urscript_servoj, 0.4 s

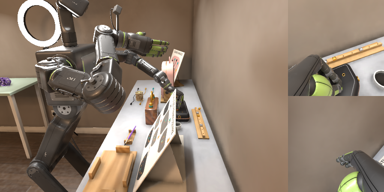R joints 86 38 -51 142 -135 88 -8, 410 -20 509, 45 89 -2, 82 -43 -38, 96, tips 15 -12 123, 21 106 124, 4 106 125, -13 107 122, -28 104 102. L joints 69 64 -94 101 53 -29 66, 519 252 78, 3 -39 -92, -100 -5 -1, 0, tips 15 -39 124, 18 -51 125, 7 -43 70, -10 -41 61, -21 -40 56. Torso joints 457. Base. Camera 476 -870 577, -14 93 -35, 99 13 -5
servoj([1.4956, 0.6567, -0.8830, 2.4794, -2.3624, 1.5401, -0.1411]) # right
rq_move(0) # right
set_thumb([0.015, -0.012, 0.123]) # right
set_index([0.021, 0.106, 0.124]) # right
set_middle([0.004, 0.106, 0.125]) # right
set_ring([-0.013, 0.107, 0.122]) # right
set_little([-0.028, 0.104, 0.102]) # right
servoj([1.1961, 1.1203, -1.6322, 1.7670, 0.9285, -0.5092, 1.1513]) # left
rq_move(255) # left
set_thumb([0.015, -0.039, 0.124]) # left
set_index([0.018, -0.051, 0.125]) # left
set_middle([0.007, -0.043, 0.070]) # left
set_ring([-0.010, -0.041, 0.061]) # left
set_little([-0.021, -0.040, 0.056]) # left
set_torso([0.457])
set_base([0.000, 0.000, 0.0000])

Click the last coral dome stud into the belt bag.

servoj([1.4917, 0.6567, -0.8862, 2.4700, -2.3657, 1.5321, -0.1471]) # right
servoj([1.1558, 1.0941, -1.6365, 1.7212, 0.8989, -0.4762, 1.1613]) # left
rq_move(254) # left
set_thumb([0.016, -0.048, 0.122]) # left
set_index([0.018, -0.042, 0.122]) # left
set_middle([0.007, -0.043, 0.071]) # left
set_ring([-0.010, -0.041, 0.062]) # left
set_little([-0.021, -0.039, 0.057]) # left
set_base([0.000, 0.000, -0.0003])
